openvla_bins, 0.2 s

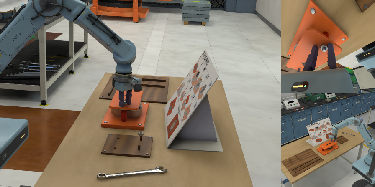R -67 36 1723, -4 95 30, -66 20 -72, 27. Base. Camera 641, 4 -95 -30

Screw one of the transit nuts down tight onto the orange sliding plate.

128 128 129 127 138 130 0 128 128 128
